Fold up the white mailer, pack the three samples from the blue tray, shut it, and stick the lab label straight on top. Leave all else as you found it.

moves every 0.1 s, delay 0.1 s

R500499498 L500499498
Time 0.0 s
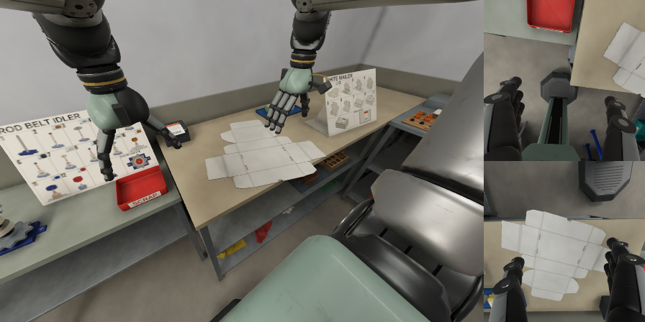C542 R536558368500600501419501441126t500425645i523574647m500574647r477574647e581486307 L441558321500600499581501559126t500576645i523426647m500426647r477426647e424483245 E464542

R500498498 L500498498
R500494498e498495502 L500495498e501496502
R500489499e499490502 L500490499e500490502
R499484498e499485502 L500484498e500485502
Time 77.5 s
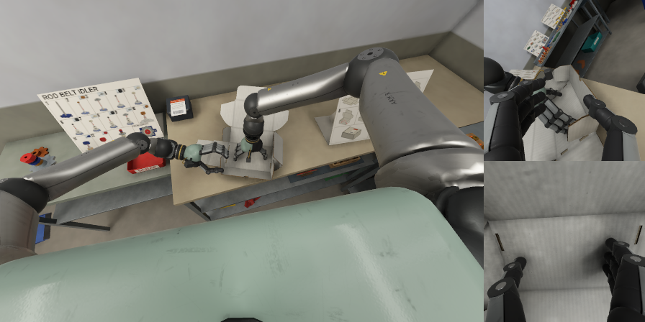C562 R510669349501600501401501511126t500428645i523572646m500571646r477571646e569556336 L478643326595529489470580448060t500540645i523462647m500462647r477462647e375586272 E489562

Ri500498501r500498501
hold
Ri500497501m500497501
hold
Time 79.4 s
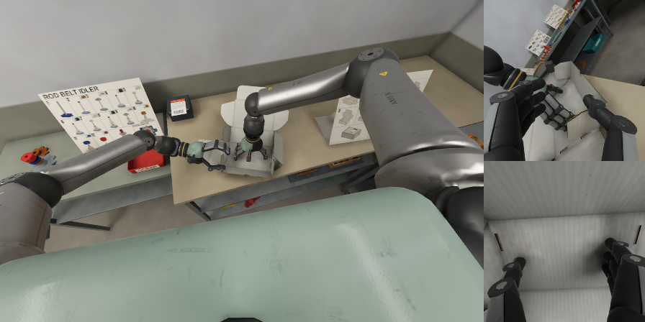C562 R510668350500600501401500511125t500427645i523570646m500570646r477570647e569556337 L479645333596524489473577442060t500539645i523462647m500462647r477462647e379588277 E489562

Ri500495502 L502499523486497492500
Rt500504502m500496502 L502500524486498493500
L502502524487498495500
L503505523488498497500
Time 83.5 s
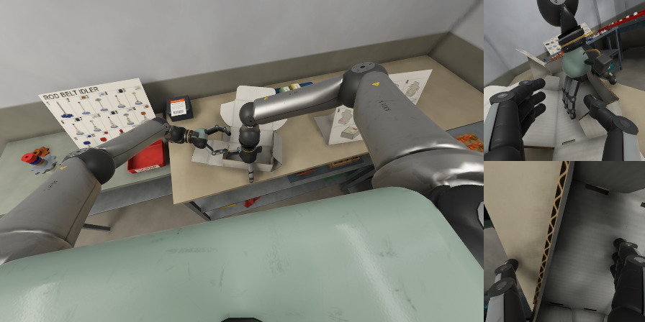C562 R505670340500600501479499598126t500417640i523582642m500582642r477582642e568563336 L479646354599509489486547413062t500542645i523462647m500462647r477462647e401590295 E489562

Ri500496502r500495503 L490492514477492509500t500498500e491494498
Rm500495503 L493493516474490509500t500496500e492496498
Ri500495502m500495503r500494503 L493494515473489509500
Rm500494503 L492494516473488509500t500497500
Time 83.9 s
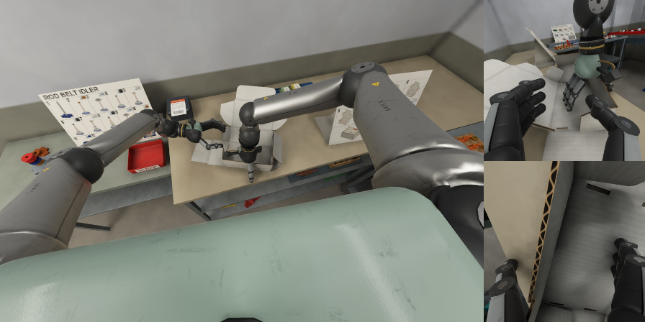C562 R505670340500600501479499598126t500417641i523583642m500583642r477583642e568563336 L474642359598519496493516402063t500543645i523462647m500462647r477462647e397588294 E489562

Rt500502501 L493498516475489508500
Ri500495503r500493503 L499511513482492505500
Rm500493503 L507520509488494504500
Ri500494503 L517520504494497502500
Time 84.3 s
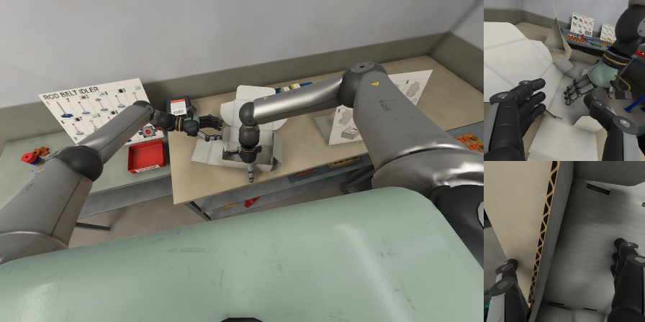C562 R505670340500600501479499598126t500417641i523582642m500582642r477583642e568563336 L472644366595530502509479403061t500540645i523462647m500462647r477462647e400588295 E489562

Rt500502501r500493504 L525514501
Rm500493503r500493504 L530509498
L531506497
Rt500502501r500492504 L529504498
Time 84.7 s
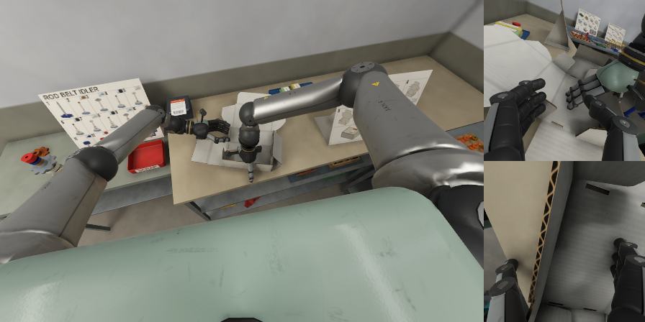C562 R505670340500600501479499598126t500417641i523582642m500582642r477582642e568563336 L483649366595531503511476404060t500540645i523462647m500463647r477462647e406592296 E489562

Ri500494503 L523500501
Rm500493504 L506486506499499500500
Rt500502501i500494503 L489474513497499500500
Rr500492504 L487476524491498500500
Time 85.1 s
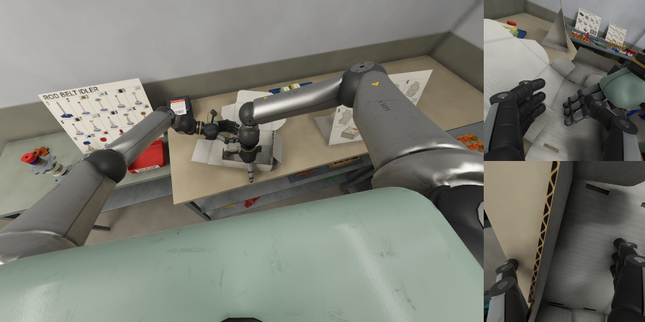C562 R505670340500600501479499598126t500417641i523582642m500582642r477582642e568563336 L489648366595531503511475404060t500540645i523462647m500462647r477462647e407593296 E489562

Rr500491504 L494484530486497501500e533466532
Rm500492504 L501495527487496502500e541472528
Ri500493503 L502503521490496502500e540481520
Rm500492503r500491503 L501511512493497502500e530492510
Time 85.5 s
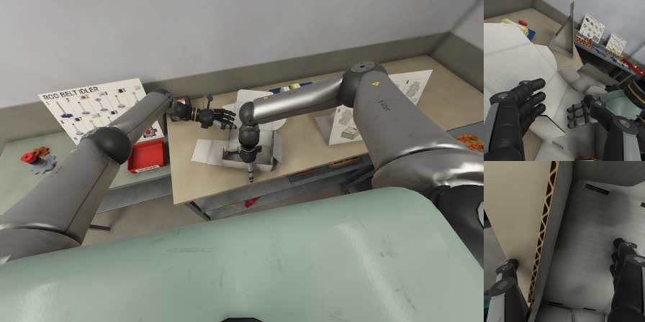C562 R505670340500600501479499598126t500418641i523581643m500581643r477581643e568562336 L486641378594533502517458411061t500540645i523462647m500462647r477462647e422580308 E489562

L500512506496498503500
L500509502
L500503501
Ri500495503r500492504 L500501500500499500500
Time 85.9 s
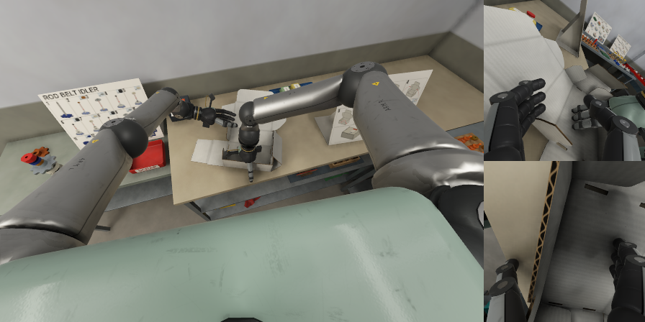C562 R505670340500600501479499598126t500418641i523580643m500581642r477581642e568563336 L487645381593536502520454414061t500540645i523462647m500462647r477462647e426579309 E489562

hold
hold
hold
Rt500501500
hold
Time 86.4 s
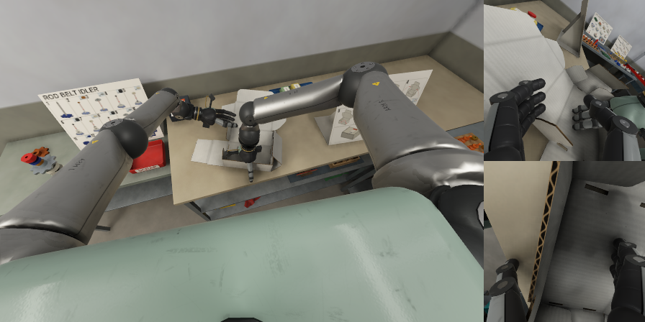C562 R505670340500600501479499598126t500418641i523581643m500581642r477581642e568563336 L487645381593536503521454414061t500540645i523462647m500462647r477462647e426580309 E489562

L499501499
hold
hold
Ri500496502m500498502r500497502 L500501500
Rt500503502m500498501r500498501 L501506504496497503500
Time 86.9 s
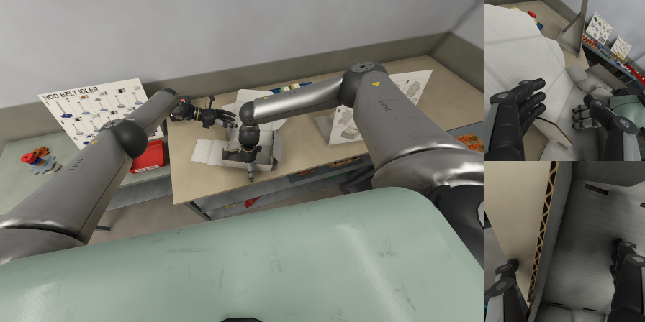C562 R505670340500600501479499598126t500418641i523581643m500581642r477581642e568563336 L487645380593536503521454414061t500540645i523462647m500462647r477462647e426580308 E489562

L502511506493494505500
L501511502494495504500
L499508494
Rm500497502r500497502 L496501486504503497500
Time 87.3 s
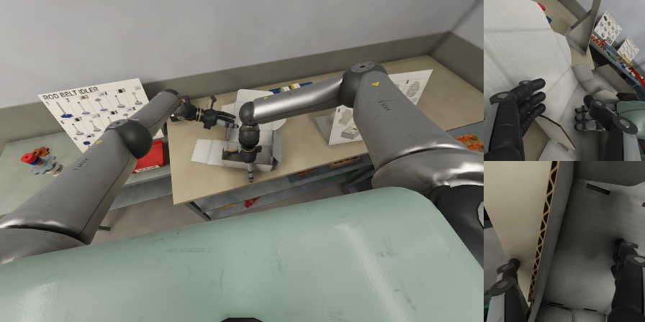C562 R505670340500600500479500598126t500419642i523582642m500583641r477583641e568563336 L487649381591541506528449418061t500540645i523462647m500462647r477461647e428580309 E489562

Rt500501500i500495502 L493496480509508493500
L491495477510510491500
L492495476510510490500r500505500
Rt500502501i500494503m500496502r500496502 L492497476510509490500r500506500
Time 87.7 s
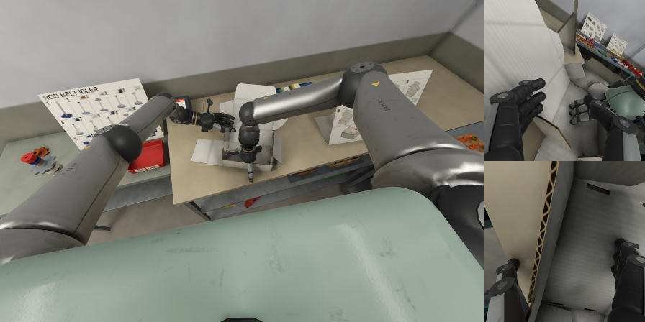C562 R505670340500600500479500598126t500419641i523583641m500583641r477583641e568563336 L485645375595531501514460409061t500540645i523462647m500462647r477458647e422582307 E489562

Rt500503501m500495502 L492499475510509489500
L492502475510508489500r500506500
Rt500503502 L493503475510508489500
L494505475510507491500r500505500
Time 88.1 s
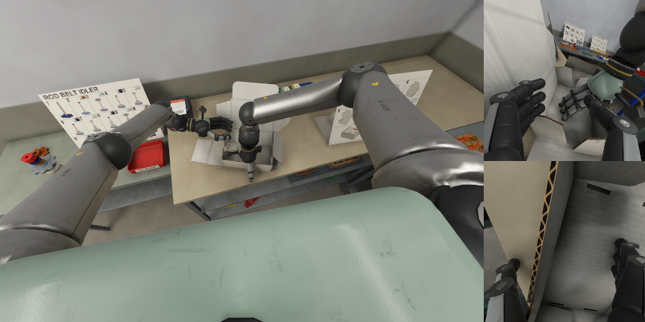C562 R505670340500600500479500598126t500420641i523583641m500583641r477583641e568563336 L482644365598517493497476403061t500540645i523462647m500462647r477462647e414585303 E489562

L495507476510505493500
L495509477511503495500
L496511477512502496500
L497511482512502496500r500503499
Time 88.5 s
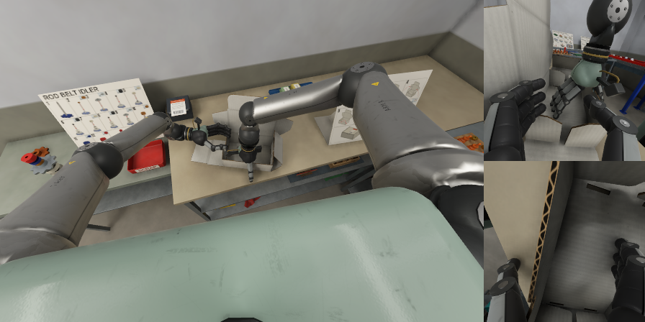C562 R505670340500600500479500598126t500420642i523583641m500583641r477583641e568563336 L479646354599509489489497401060t500540645i523462647m500462647r477463647e405590297 E489562

L497513486514502494500
L497514490514501493500
L497514492513501493500
L498512495508500495500
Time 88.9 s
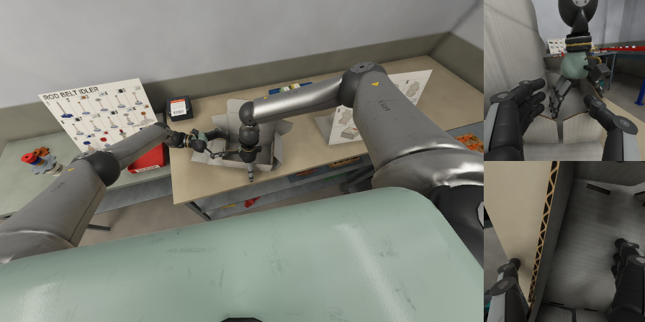C562 R505670340500600500479500598126t500420642i523583641m500583641r477583641e568563336 L478650351599501488489521403059t500539645i523462647m500462647r477460646e405593295 E489562

Lr500506500
Ri500495503r500495503
Lt500506501
Lt500507501
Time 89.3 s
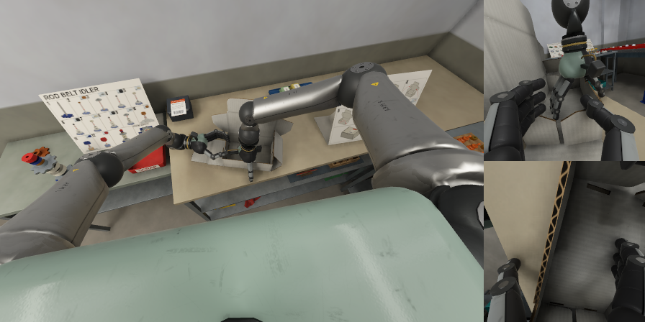C562 R505670340500600500479500598126t500420642i523583641m500583641r477583641e568563336 L478650351599499489489522403055t500535644i523462647m500462647r477463646e406594295 E489562

Rt500497498i500498501m500498501r500497501 Lt500508501
R502511499t500494496i500500499m500500501r500499500 Lt500509501
R502500499t500492496i500501499m500501500r500501500 Lt500510500r500502500
R503486500t500493496 L499509497t500510500
R503471500t500498499 Lt500510500r500501501
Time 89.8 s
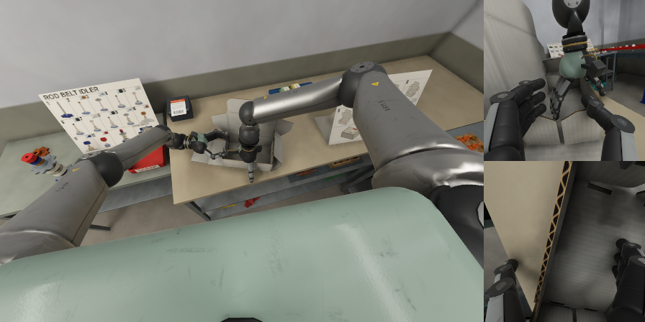C562 R506669339501600497478503598126t500414639i523584640m500584641r477584641e568561336 L479650350599499489489522403057t500537645i523462647m500462647r477464646e406594294 E489562

R502459498 Lt500510500
R503453497 L499509494501500501500r500499501
R503454497e506469501 Lr500499500
R503471499t500501500e502476501 Lt500509500r500499500
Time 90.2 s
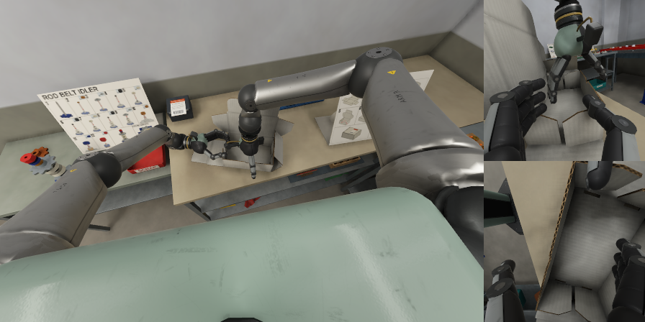C562 R507654338502600493478507597126t500413638i523584640m500584641r477584641e571554336 L479649350599499488489522403059t500539645i523462647m500462647r477464647e405594293 E489562

R501491499r500500499e498491502 Lt500509500
hold
Lr500500499
hold
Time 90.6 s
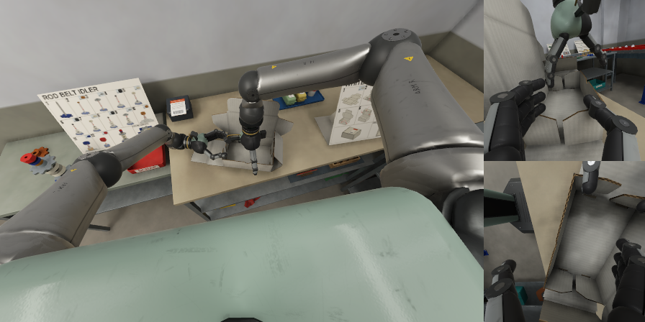C562 R507646338502600492478508597126t500414639i523584640m500584641r477584641e572548336 L479649350599499488489521403060t500540645i523462647m500462647r477462647e405594294 E489562

hold
R501501500
R502501500 Lr500501500
hold
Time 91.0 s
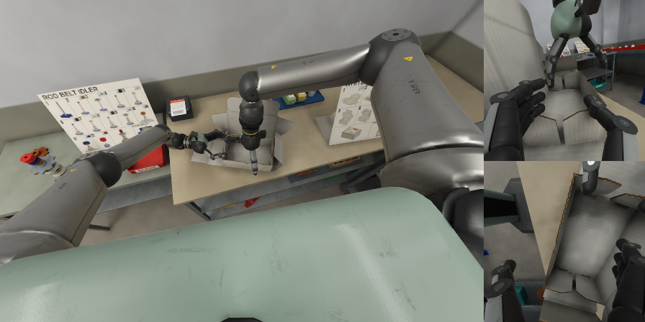C562 R507647338502600492478508597126t500414638i523584640m500584641r477584640e572548336 L479649350599499488489521403061t500540645i523462647m500462647r477461646e405594294 E489562

hold
Lt500507500
Lr500502500
R503490500501498500500t500501501i500498502m500495503r500498502e502488500
R510469501504493501500t500504503i500494504m500491505r500495504e508466496
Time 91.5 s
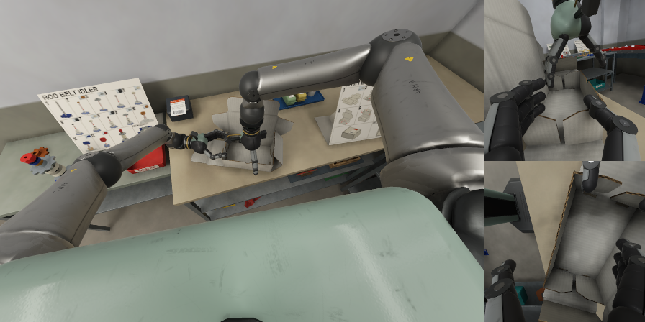C562 R507647338502600492478508597126t500414638i523584640m500584641r477584640e572548336 L479649350599499488489521403061t500540645i523462647m500462647r477461646e405594294 E489562

R518456501505488501500t500508505i500491505m500489505r500491505e518452492
R527460499504483501500t500511506i500489505m500488504r500489505e526458487
R535469500502477501500t500511504i500489503m500489502r500488503e535473484 Lt500506500
R544481500501472500500t500510503i500490502m500490501r500490502e541486481 L499510496
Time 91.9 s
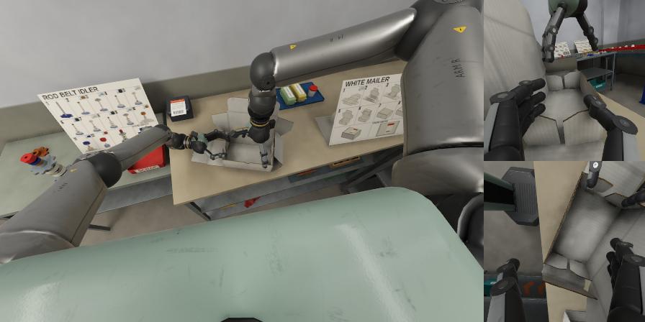C562 R516630338501600499457501590126t500422643i523574646m500571647r477575645e584529331 L479649350599499488489521403061t500540645i523462647m500462647r477462646e406594294 E489562

R548488500501471500500i500490501m500490500r500491501e543492478 Lr500502500
R545492501502473501500t500504500i500490500m500490499r500491500e544497475
R541494502503475502500t500505500i500490500m500490500r500490500e543501473
R535497503505479503500t500507500i500490500m500490500r500489500
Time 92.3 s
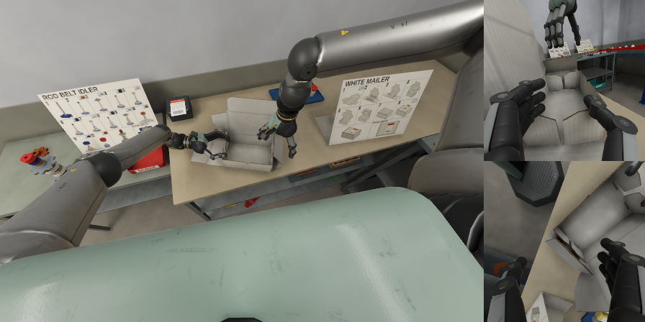C562 R534625338500600501427499568112t500430645i523563647m500559647r477564647e599526322 L479649350599499488489521403061t500540645i523462647m500462647r477462646e405594293 E489562

R531501505508483505500t500509500i500490500m500489500r500489500
R527504506510486506500t500510500i500489500m500489500r500489500
R524505507510488506500t500510500i500489500m500489500r500489500
R523505508511489507500t500510500i500489500m500489500r500489500 Lt500505500r500503501
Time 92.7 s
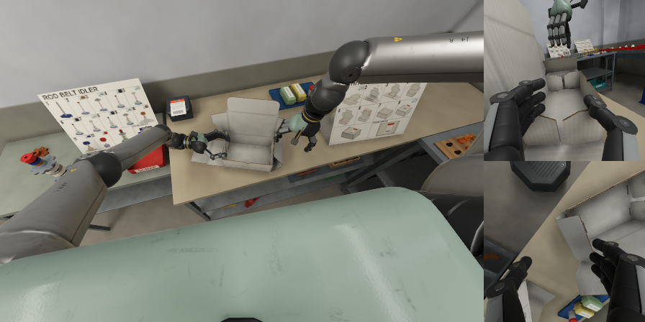C562 R549625341489599513411485543087t500440646i523548647m500545647r477549647e622534304 L478649350599500488489521403061t500540645i523462647m500462647r477462646e405594294 E489562

R523505507512489507500t500510499i500489500m500495500r500488500
R523505507512489506500t500511499i500496500m500495500r500495500
R521506507512490505500t500511500i500495500r500495500 Lr500502500
R518508507511491505500t500511500
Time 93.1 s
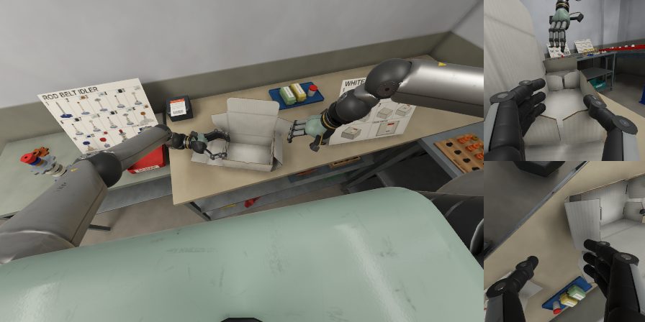C562 R558627344478594525408471527071t500450645i523538647m500538647r477538647e633542288 L478649350599500488489521403060t500540645i523462647m500462647r477462647e405594294 E489562

R514510506509493504500t500501500i500499500m500499500r500499500 Lr500502499
R508512504507496504500t500504499i500496499m500496499r500496499
R502514503504498504500t500501500i500499500m500499500r500499500
R497517502502499503500t500505500
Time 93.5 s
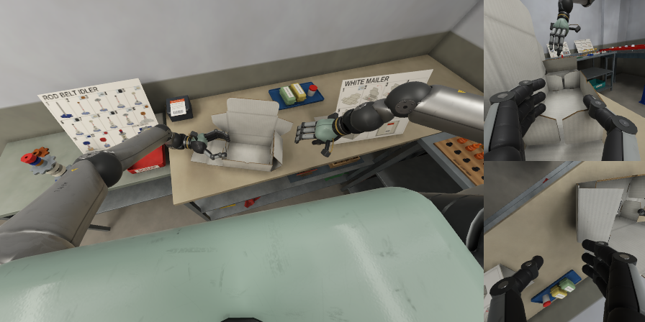C562 R564633347468588535408462513059t500457645i523535647m500534646r477535646e639550272 L478649350599500488489521403060t500540645i523462647m500462647r477462647e405594294 E489562

R495518502501500503500t500501500
R495518502500500504500t500507499i500497499m500497499r500497499
R495518502500500504500t500501500i500500499m500501500r500501500
R494519501500500504500t500501500m500501500r500501500
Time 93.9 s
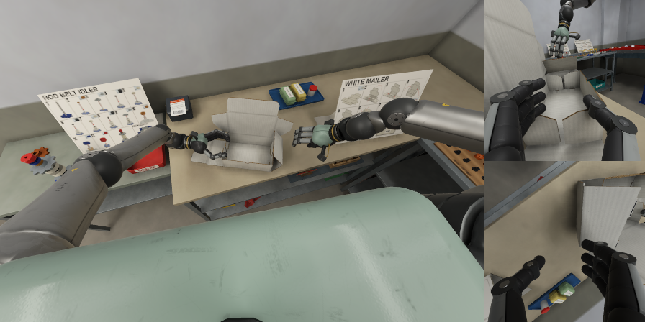C562 R563640348464586536410458512056t500460645i523535647m500534647r477535647e638550274 L478649350599500488489521403060t500540645i523462647m500462647r477463647e405594294 E489562

R492520501501500504500t500501500i500502500 Lr500501500
R491521502501500504500
R491517502501500503500e495504512
R495509501500500502500e497504506 Lt500506500
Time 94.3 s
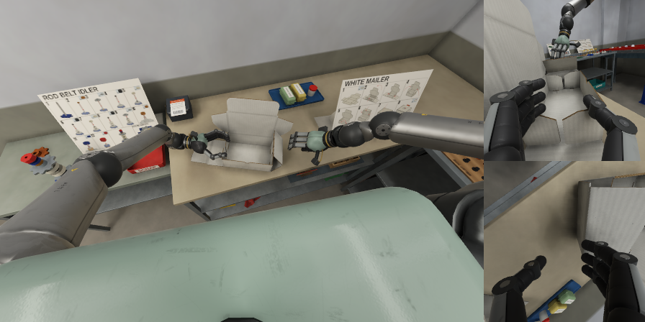C562 R560649349459584537413452511055t500462645i523535646m500535647r477535646e637550279 L478649350599500488489521403060t500539645i523462647m500462647r477462647e405594294 E489562

R498502500
hold
hold
Lt500507500
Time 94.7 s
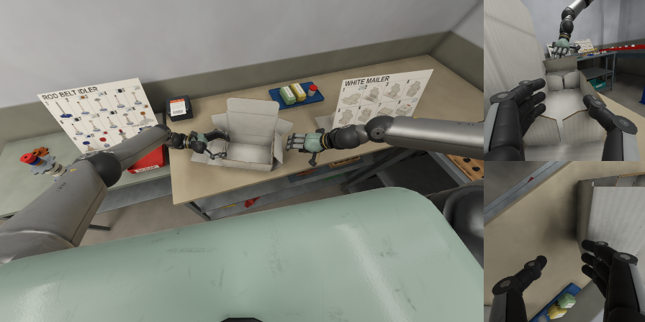C562 R559651350458583537414451511055t500462645i523535646m500535647r477535646e636551280 L478649350599500488489521403060t500539645i523462647m500462647r477462647e405594294 E489562

Lr500501500
R498499500 Lr500500499
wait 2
Lr500500501
hold
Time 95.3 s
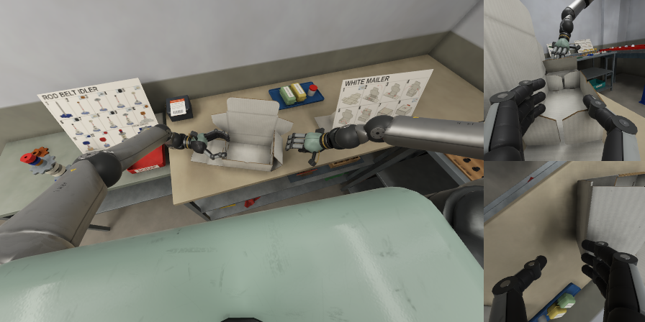C562 R559651350458583537414451511055t500462645i523535646m500535647r477535646e636551280 L478649350599500488489521403060t500539645i523462647m500462647r477462646e405594294 E489562

Lt500503500i500501500m500502500r500502501
Lt500496500i500505500m500505500r500505500
L498510497
Lt500499500i500501500m500501500r500501500
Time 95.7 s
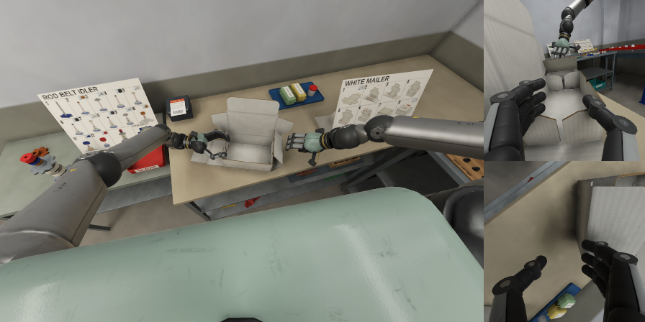C562 R559651350458583537414451511055t500462645i523535646m500535647r477535646e636551280 L478649350599500488489522403053t500536645i523464647m500465647r477463647e405594294 E489562

Lt500493499i500505499m500505499r500505499
Lt500487498i500508499m500509499r500509499
Lt500490498m500507499
Lt500496500i500503500m500502500r500508500
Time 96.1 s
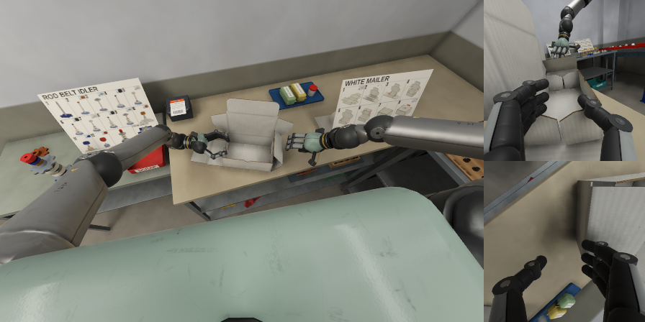C562 R559651350458583537414451511055t500462645i523535646m500535647r477535646e636551280 L478650350599500488489523403038t500527644i523470646m500471646r477465646e405594294 E489562

L498507498t500503501i500499500m500498500r500506500
Lt500505501i500497500m500497500r500505499
Lt500506501m500497500r500504499
Lt500506501i500497501r500503500
